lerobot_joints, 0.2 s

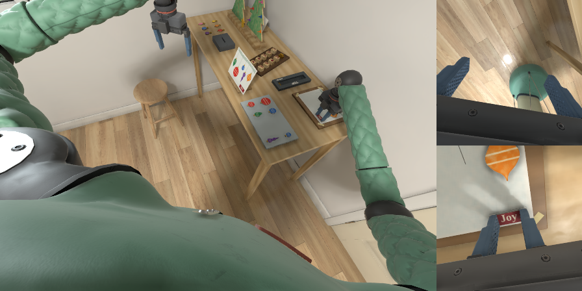R joints 34 23 -30 87 35 -106 75, 834 -230 30, 0 0 -100, -74 -67 0, 31. L joints 65 70 -61 115 84 -98 43, 676 433 309, 0 0 -100, 0 -100 0, 110. Torso joints 799. Base. Head 22 60. Camera 124 29 721, 46 19 -87, 38 -93 0
{"right_j1.pos": 34.3, "right_j2.pos": 22.8, "right_j3.pos": -29.7, "right_j4.pos": 86.9, "right_j5.pos": 35.5, "right_j6.pos": -106.1, "right_j7.pos": 74.6, "right_grip.pos": 28, "left_j1.pos": 65.4, "left_j2.pos": 69.5, "left_j3.pos": -61.3, "left_j4.pos": 114.8, "left_j5.pos": 84.3, "left_j6.pos": -98.2, "left_j7.pos": 42.6, "left_grip.pos": 100, "t1.pos": 798.9, "forward.pos": 0.0, "left.pos": 0.0, "turn_left.pos": 0.0, "pan.pos": 22.1, "tilt.pos": 59.9}

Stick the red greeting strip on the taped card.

{"right_j1.pos": 34.2, "right_j2.pos": 22.7, "right_j3.pos": -29.8, "right_j4.pos": 86.7, "right_j5.pos": 35.5, "right_j6.pos": -106.0, "right_j7.pos": 74.5, "right_grip.pos": 28, "left_j1.pos": 65.4, "left_j2.pos": 69.4, "left_j3.pos": -61.3, "left_j4.pos": 114.6, "left_j5.pos": 84.3, "left_j6.pos": -98.3, "left_j7.pos": 42.6, "left_grip.pos": 100, "t1.pos": 798.4, "forward.pos": 0.0, "left.pos": 0.1, "turn_left.pos": 0.0, "pan.pos": 22.0, "tilt.pos": 59.9}
